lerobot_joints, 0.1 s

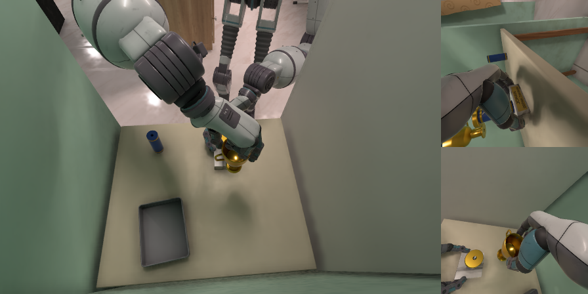R joints 106 21 -81 75 100 -62 -32, 812 89 240, -1 -1 -100, 17 98 -1, 36, tips 21 24 153, 22 106 155, 9 56 79. L joints 26 16 -25 114 6 -42 -63, 694 56 30, 84 25 -48, -28 96 1, 81, tips 20 -8 153, 29 -112 155, 5 -106 154. Torso joints 467. Base. Camera 1065 111 723, -46 -10 -88, -24 97 2
{"right_j1.pos": 105.5, "right_j2.pos": 21.5, "right_j3.pos": -81.3, "right_j4.pos": 74.6, "right_j5.pos": 99.5, "right_j6.pos": -61.5, "right_j7.pos": -32.0, "right_grip.pos": 31, "right_thumb_x.pos": 21.5, "right_thumb_y.pos": 24.2, "right_thumb_z.pos": 152.5, "right_index_x.pos": 21.9, "right_index_y.pos": 106.4, "right_index_z.pos": 155.5, "right_middle_x.pos": 8.5, "right_middle_y.pos": 55.5, "right_middle_z.pos": 78.5, "left_j1.pos": 26.2, "left_j2.pos": 15.6, "left_j3.pos": -25.3, "left_j4.pos": 114.4, "left_j5.pos": 6.3, "left_j6.pos": -42.1, "left_j7.pos": -62.6, "left_grip.pos": 68, "left_thumb_x.pos": 20.5, "left_thumb_y.pos": -7.7, "left_thumb_z.pos": 153.1, "left_index_x.pos": 28.8, "left_index_y.pos": -111.8, "left_index_z.pos": 154.6, "left_middle_x.pos": 4.6, "left_middle_y.pos": -106.5, "left_middle_z.pos": 154.4, "t1.pos": 467.4, "forward.pos": 0.0, "left.pos": 0.0, "turn_left.pos": 0.0}

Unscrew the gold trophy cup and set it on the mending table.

{"right_j1.pos": 103.1, "right_j2.pos": 18.8, "right_j3.pos": -82.9, "right_j4.pos": 69.2, "right_j5.pos": 96.9, "right_j6.pos": -57.2, "right_j7.pos": -31.2, "right_grip.pos": 18, "right_thumb_x.pos": 24.4, "right_thumb_y.pos": 50.2, "right_thumb_z.pos": 146.7, "right_index_x.pos": 23.9, "right_index_y.pos": 81.6, "right_index_z.pos": 153.4, "right_middle_x.pos": 8.5, "right_middle_y.pos": 55.6, "right_middle_z.pos": 78.5, "left_j1.pos": 26.3, "left_j2.pos": 15.7, "left_j3.pos": -25.3, "left_j4.pos": 114.1, "left_j5.pos": 6.7, "left_j6.pos": -41.7, "left_j7.pos": -62.5, "left_grip.pos": 56, "left_thumb_x.pos": 28.5, "left_thumb_y.pos": -39.5, "left_thumb_z.pos": 150.1, "left_index_x.pos": 28.7, "left_index_y.pos": -89.9, "left_index_z.pos": 153.5, "left_middle_x.pos": 5.1, "left_middle_y.pos": -96.3, "left_middle_z.pos": 152.4, "t1.pos": 466.9, "forward.pos": 0.1, "left.pos": 0.0, "turn_left.pos": 0.0}
